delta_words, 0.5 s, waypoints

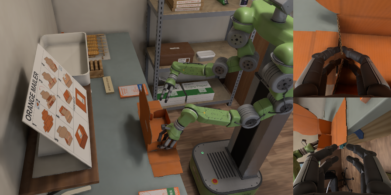R 147 1093 1249, -36 40 -84, -9 88 46, 21, tips 18 -19 146, 18 18 147, -18 19 147, -18 -18 147. L 111 1082 860, -51 85 -12, -23 0 97, 0, tips 19 4 146, 18 -10 146, -18 -7 146, -18 6 146. Base. Camera 1889, 2 66 75, 100 -3 0

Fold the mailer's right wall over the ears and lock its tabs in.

R right 0 open 1t500500501i500501500m500501500r500499500 L right 4 down 9 away 1 tipnear 1 tipleft 6t499489494i500520491m500520491r500481491 B500500500
